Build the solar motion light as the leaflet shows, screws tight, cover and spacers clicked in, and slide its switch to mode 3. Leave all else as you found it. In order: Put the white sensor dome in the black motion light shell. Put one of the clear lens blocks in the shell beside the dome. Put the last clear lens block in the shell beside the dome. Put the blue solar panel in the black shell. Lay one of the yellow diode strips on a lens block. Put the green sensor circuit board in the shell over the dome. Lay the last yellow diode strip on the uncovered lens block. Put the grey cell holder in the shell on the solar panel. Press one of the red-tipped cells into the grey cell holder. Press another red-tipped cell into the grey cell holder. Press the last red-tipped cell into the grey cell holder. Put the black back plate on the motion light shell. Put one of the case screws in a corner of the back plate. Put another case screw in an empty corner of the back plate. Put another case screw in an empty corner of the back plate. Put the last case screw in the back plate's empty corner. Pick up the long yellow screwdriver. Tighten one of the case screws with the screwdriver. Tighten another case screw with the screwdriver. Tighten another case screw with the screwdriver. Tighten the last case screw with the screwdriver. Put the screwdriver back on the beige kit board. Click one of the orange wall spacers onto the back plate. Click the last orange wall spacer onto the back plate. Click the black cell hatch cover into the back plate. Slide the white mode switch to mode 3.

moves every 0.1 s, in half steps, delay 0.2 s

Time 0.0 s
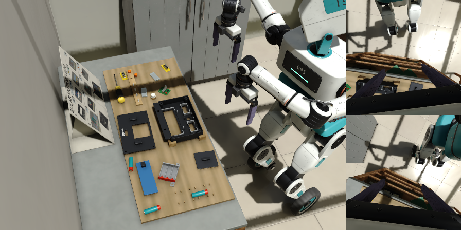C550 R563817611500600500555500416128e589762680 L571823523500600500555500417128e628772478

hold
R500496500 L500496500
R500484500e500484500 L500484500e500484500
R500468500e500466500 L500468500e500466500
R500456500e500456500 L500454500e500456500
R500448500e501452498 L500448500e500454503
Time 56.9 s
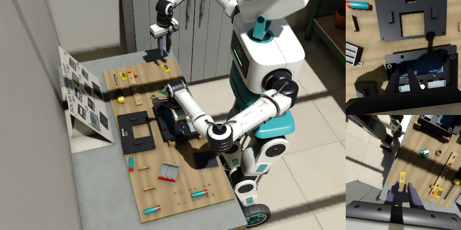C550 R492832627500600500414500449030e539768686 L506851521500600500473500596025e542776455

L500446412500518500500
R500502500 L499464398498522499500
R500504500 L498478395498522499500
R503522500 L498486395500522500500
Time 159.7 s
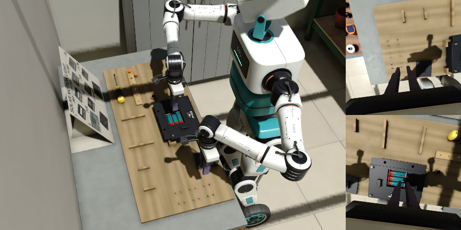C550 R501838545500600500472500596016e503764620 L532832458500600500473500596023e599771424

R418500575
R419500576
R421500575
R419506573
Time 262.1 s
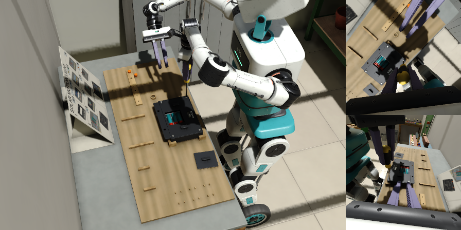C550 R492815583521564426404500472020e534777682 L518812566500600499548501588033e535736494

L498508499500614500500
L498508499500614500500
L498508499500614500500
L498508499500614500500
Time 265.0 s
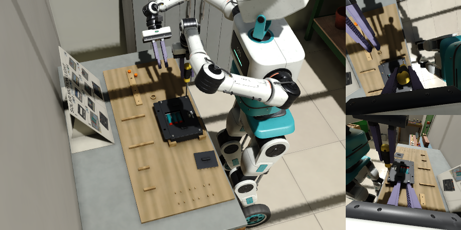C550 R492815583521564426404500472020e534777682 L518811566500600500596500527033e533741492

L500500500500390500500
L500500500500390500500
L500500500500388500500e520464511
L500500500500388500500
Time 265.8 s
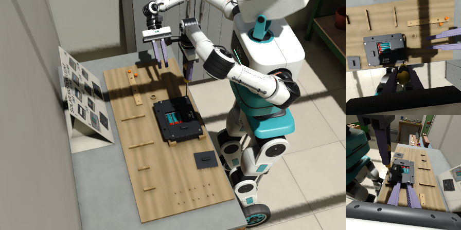C550 R492815583521564426404500472020e534777682 L518811566500600501460500592033e540727496

L500500500500396500500
L500502500500436500500
L500506500
L500510500500498500500
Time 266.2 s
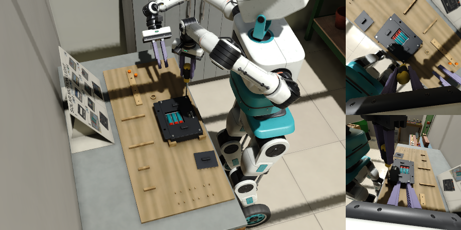C550 R492815583521564426404500472020e534777682 L518811566500600500405500531033e545720500

L500510500
L500508500500500500500
hold
hold
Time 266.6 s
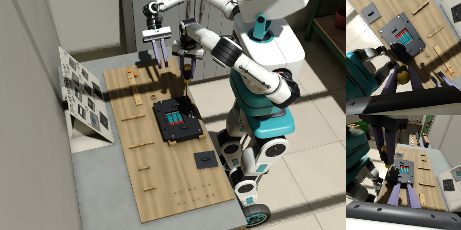C550 R492815583521564426404500472020e534777682 L518812566500600500403500522033e546720501

L501508498500548500500
L501508498500596500500
L500508497500612500500
L498508499501614498500
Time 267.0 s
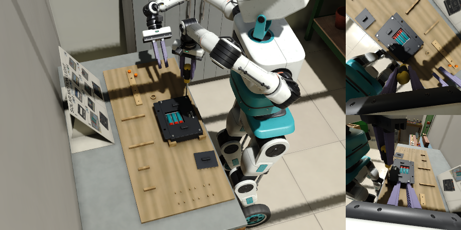C550 R492815583521564426404500472020e534777682 L518812566500600500411500545033e545721500

L498508499500614500500
L500508500500614500500
L498508499500614500500
L498508499501612498500e483530489
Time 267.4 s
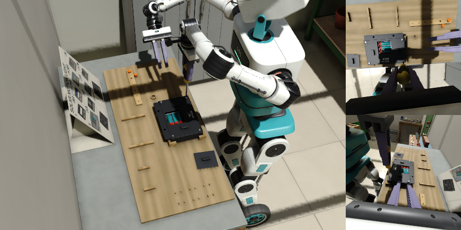C550 R492815583521564426404500472020e534777682 L518812566500600500476500597033e539729496

L498508499501612498500
L501508498500614500500
L501508498500614500500
L498508499500614500500
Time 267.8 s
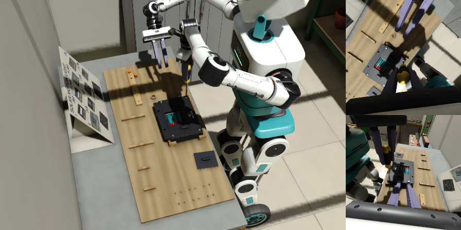C550 R492815583521564426404500472020e534777682 L518812566500600500557500582033e536735494

L498508499501614498500
L498508499501614498500
L498508499500614500500
L500508500500614500500
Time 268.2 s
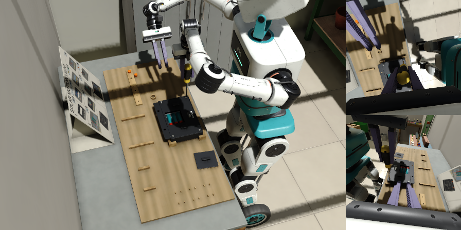C550 R492815583521564426404500472020e534777682 L518812566500600500599500511033e533742492

L500508500500612500500e493522499
L500508500500612500500e494520501
L500508500500614500500e493524499
L498508499498614499500e493526499
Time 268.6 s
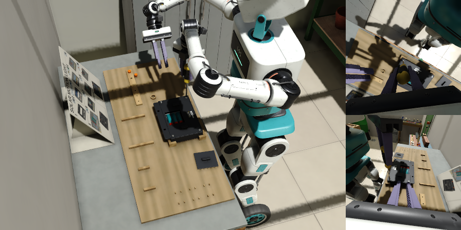C550 R492815583521564426404500472020e534777682 L518812566499600500573500432033e531747492

L498508499498614499500e493524502
L500508500500606500500e494522501
L500508500500566500500
L500508500500524500500
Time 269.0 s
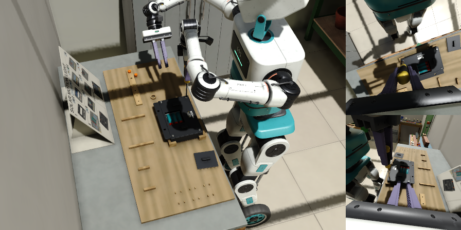C550 R492815583521564426404500472020e534777682 L518812566500600500497500400033e530751492

hold
hold
L498500499
L498492499501494498500
L498490499500454500500
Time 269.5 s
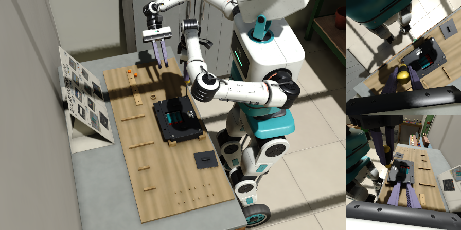C550 R492815583521564426404500472020e534777682 L518812566499600500478500402033e530752492

L500496500500410500500
L502500501500392500500
L500500500500390500500
L500500500500390500500
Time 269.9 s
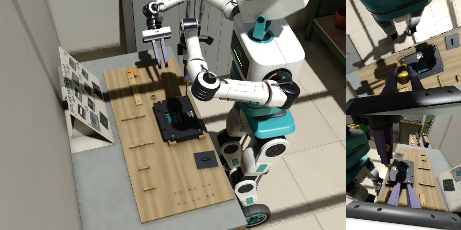C550 R492815583521564426404500472020e534777682 L518811566500600500514500401033e530751492

L500498500501388498500e508474499
L500498500501388498500
L500500500500390500500
L500500500500390500500
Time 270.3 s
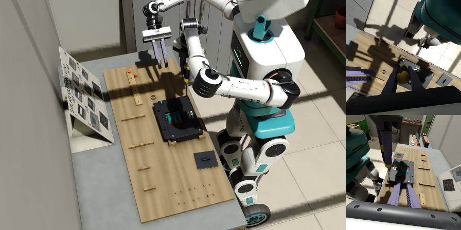C550 R492815583521564426404500472020e534777682 L518811566500600500584500445033e531746492

L500500500500388500500
L501500498500388500500
L500500500500388500500e515466504
L502498501500388500500
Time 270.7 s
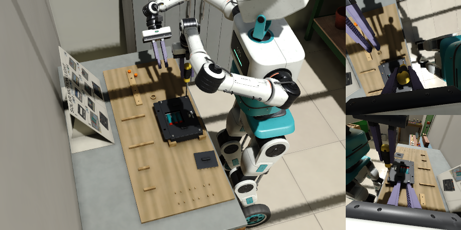C550 R492815583521564426404500472020e534777682 L518811566500600500596500527033e533741492

L502498501500390500500
L500500500500390500500
L500500500500388500500
L500500500500388500500
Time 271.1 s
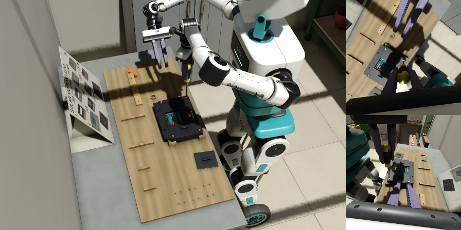C550 R492815583521564426404500472020e534777682 L518811566500600500543500590033e537734494

L500498500500390500500
L500498500500390500500
L500500500498388499500e526462522
L500500500498388499500
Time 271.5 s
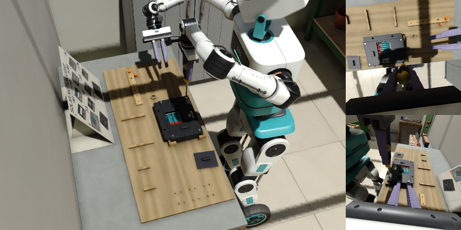C550 R492815583521564426404500472020e534777682 L518811566500600501460499592033e540727496

L499500502500396500500
L500504500500436500500
L500506500
L500508500500498500500
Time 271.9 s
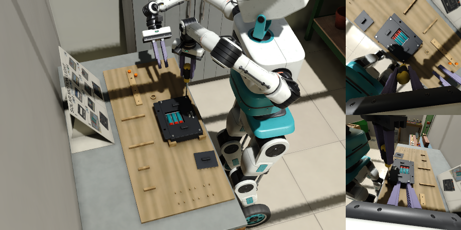C550 R492815583521564426404500472020e534777682 L518811566500600500405500531033e546719500

L500510500
hold
hold
hold
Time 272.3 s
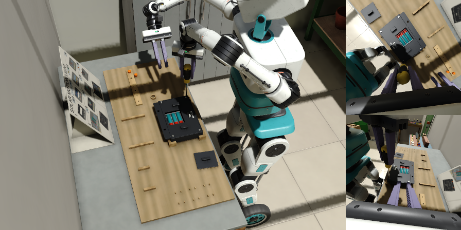C550 R492815583521564426404500472020e534777682 L518812566500600500402500522033e546719501

L500508500500530500500
L500508500500560500500
L500508500500568500500
L501508498500570500500
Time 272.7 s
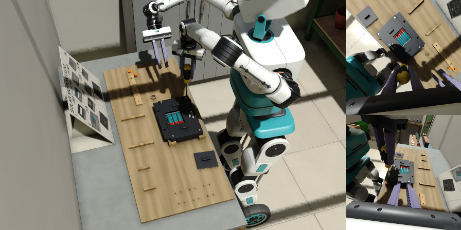C550 R492815583521564426404500472020e534777682 L518812566500600500407500536033e546720501

L501508498500572500500
L498508499500572500500
L498508499500572500500
L498508499500572500500
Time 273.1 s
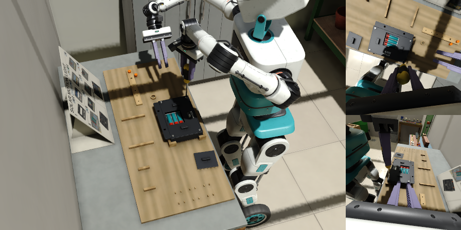C550 R492815583521564426404500472020e534777682 L518812566500600500437500577033e542724498

L500508497500572500500
L500508497500570500500
L498508499500554500500
L498508499500538500500
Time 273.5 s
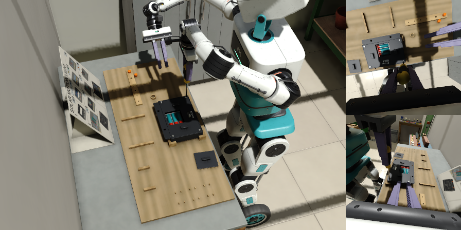C550 R492815583521564426404500472020e534777682 L518812566500600500482500598033e539729496

L500508500500530500500
L500508500500530500500
L500508500500530500500
L500508500500528500500
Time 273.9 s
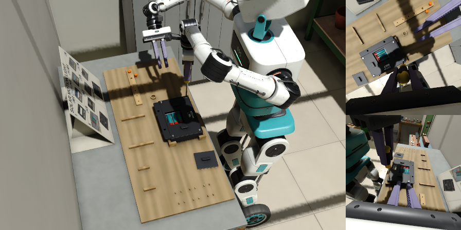C550 R492815583521564426404500472020e534777682 L518812566500600500507500600033e538731495

L500508500500528500500
L500508500500530500500
L498508499500530500500
L498508499500530500500
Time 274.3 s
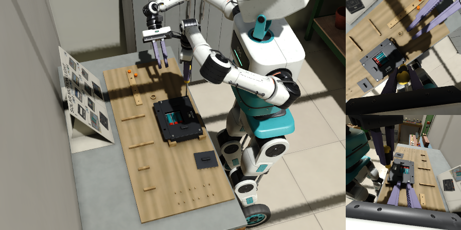C550 R492815583521564426404500472020e534777682 L518812566500600500524500597033e537733494

L498508499500530500500
L500508500500530500500
L500508500500530500500
L501508498500530500500
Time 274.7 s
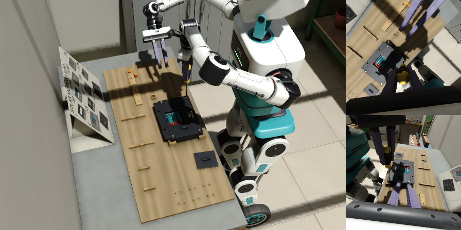C550 R492815583521564426404500472020e534777682 L518812566500600500541500591033e536734494

L501508498500530500500
L500500500500494500500
hold
hold
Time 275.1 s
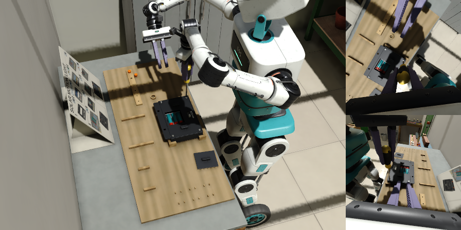C550 R492815583521564426404500472020e534777682 L518812566500600500553500585033e536736494

hold
hold
L500496500
L500492500500498500500
L497482500500496500500
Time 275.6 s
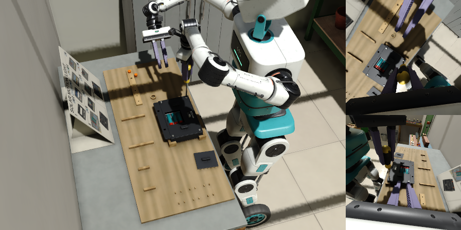C550 R492815583521564426404500472020e534777682 L518812566500600500548500588033e536735494

L496478499500490500500
L485482496500470500500
L471490491500446500500
L458496488500424500500
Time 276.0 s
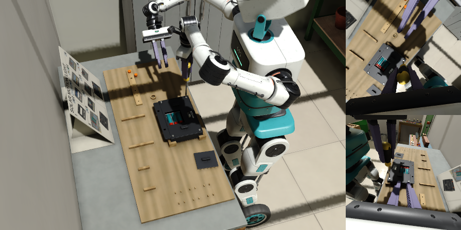C550 R492815583521564426404500472020e534777682 L517809566500600500544500590033e536734494

L448498488500408500500
L446498487502402501500
L445498486500402503500
L445498486499402502500
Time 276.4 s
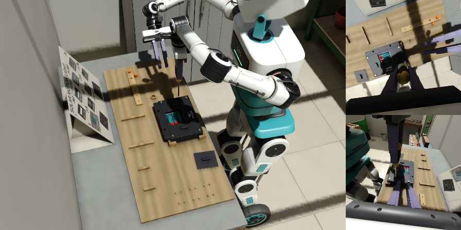C550 R492815583521564426404500472020e534777682 L507807563501600500481500598033e537732495

L446498487500402500500
L447500485500404500500
L452500486500414500500e502496525
L468502492499440502500e502496520
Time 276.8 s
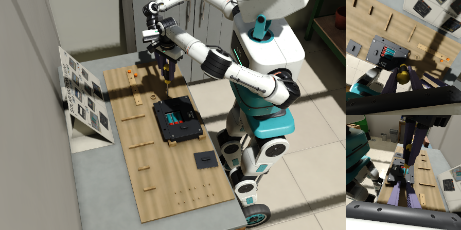C550 R492815583521564426404500472020e534777682 L495807560500600500419500558033e538731498

L483506496499468502500e500500510
L494508498500486500500
L498508499
L500506500
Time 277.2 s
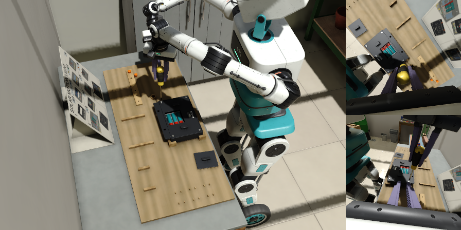C550 R492815583521564426404500472020e534777682 L489808558500600500402500522033e538730502

L500504500
hold
hold
hold
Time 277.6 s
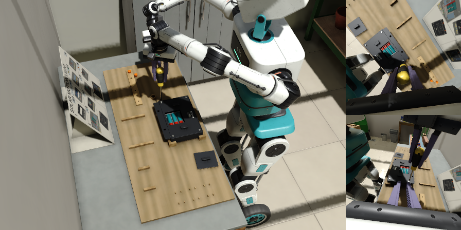C550 R492815583521564426404500472020e534777682 L489809558500600500402500521033e538731502

L502504501
L502508501
L502508501
L502508501
L500510500
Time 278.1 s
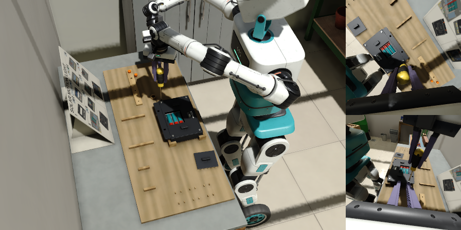C550 R492815583521564426404500472020e534777682 L489810558500600500402500522033e537731502

L500510500
hold
hold
L500510500500548500500
L500510500500596500500
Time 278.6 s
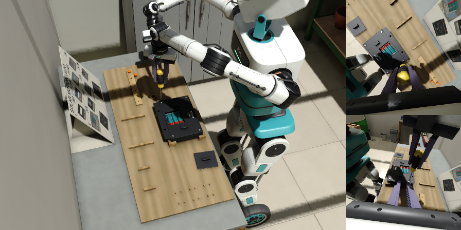C550 R492815583521564426404500472020e534777682 L489811558500600500402500521033e537732502

L500510500501612498500
L498510499501612498500
L498510499501612498500
L500510500503614500500
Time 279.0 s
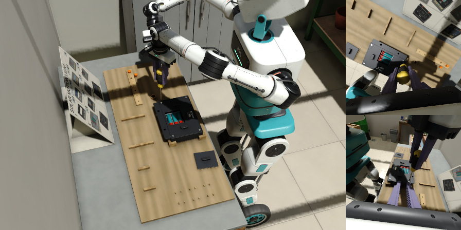C550 R492815583521564426404500472020e534777682 L489811558500600499429500571033e535735500

L501510498502614501500
L500510500500612500500
L498508499501612498500
L498508499501614498500
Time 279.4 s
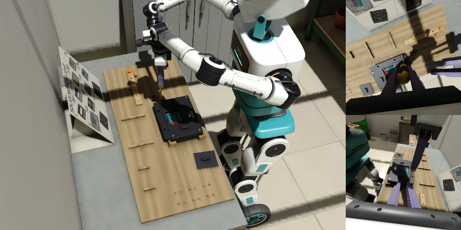C550 R492815583521564426404500472020e534777682 L489811558500600500507500600033e533740497

L500508500501614498500e494516495
L500508500500612500500
L500508500500612500500
L498508499500612500500
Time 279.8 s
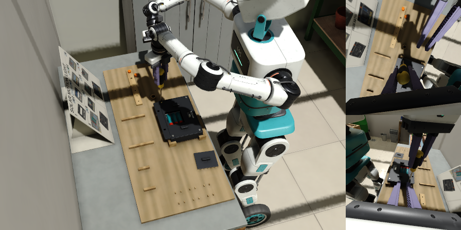C550 R492815583521564426404500472020e534777682 L489811558500600500580500560033e532743496

L498508499501612498500
L498508499501614498500
L499508502500614500500
L499508502500612500500
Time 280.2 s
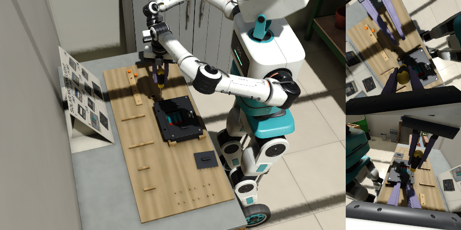C550 R492815583521564426404500472020e534777682 L489811558500600500598500479033e531747495

L500508500500612500500
L500508500500612500500
L498508499501614498500
L497508500501606498500e498508499
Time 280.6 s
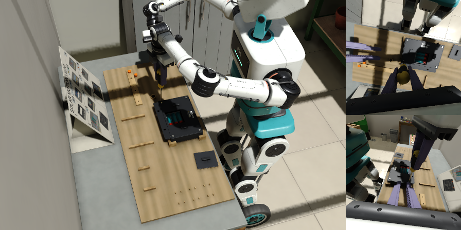C550 R492815583521564426404500472020e534777682 L489812558499600500548500412033e530750495

L500508500500564500500
L500508500500522500500
hold
hold
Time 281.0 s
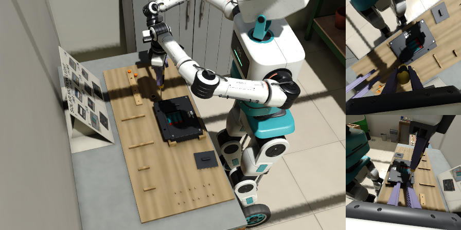C550 R492815583521564426404500472020e534777682 L489812558499600500480500402033e530751495

L500498500
L500490500500492500500
L500490500500454500500
L500496500500412500500
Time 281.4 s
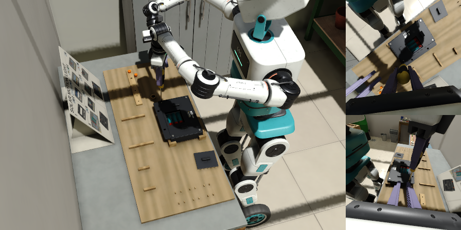C550 R492815583521564426404500472020e534777682 L489811558500600500479500402033e530751495

L500500500500392500500
L500500500500388500500
L500498500500390500500
L500500500500390500500
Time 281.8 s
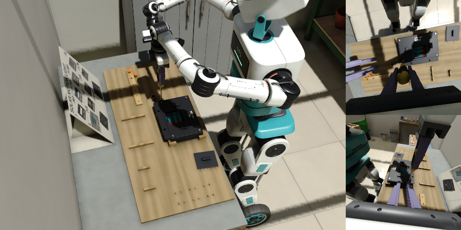C550 R492815583521564426404500472020e534777682 L489810558500600500534500406033e530749496

L500500500500388500500
L500498500502388501500
L500500500502388501500e506480499
L501500498500388500500
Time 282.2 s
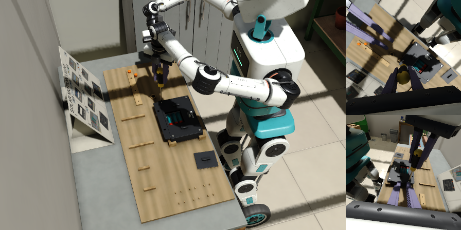C550 R492815583521564426404500472020e534777682 L489810558500600499593500464033e531747496

L500498500500390500500
L500500500500390500500
L500500500500388500500
L500500500500388500500
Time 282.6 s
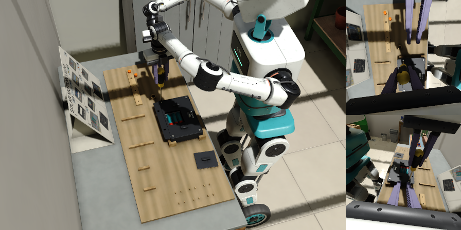C550 R492815583521564426404500472020e534777682 L489810558500600500588500547033e532743496

L502498501500390500500
L500498500500390500500e509478508
L500500500500388500500
L499500502500388500500
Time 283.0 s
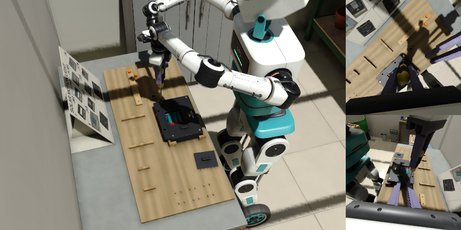C550 R492815583521564426404500472020e534777682 L489810558500600500522500597033e533740497

L500500500500388500500
L500498500500388500500
L502498501500390500500
L500500500500398500500e513476516
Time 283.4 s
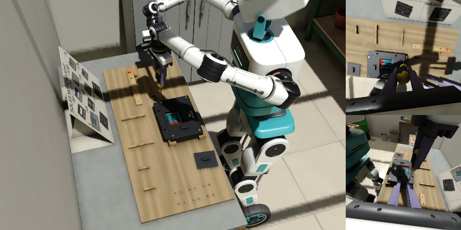C550 R492815583521564426404500472020e534777682 L489810558500600500441500580033e535736499

L500504500500436500500
L500508500500478500500
L500510500
L500510500500500500500
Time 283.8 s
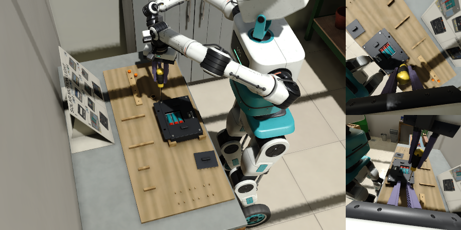C550 R492815583521564426404500472020e534777682 L489811558500600500403500524033e537731502

hold
hold
hold
L500508500500548500500
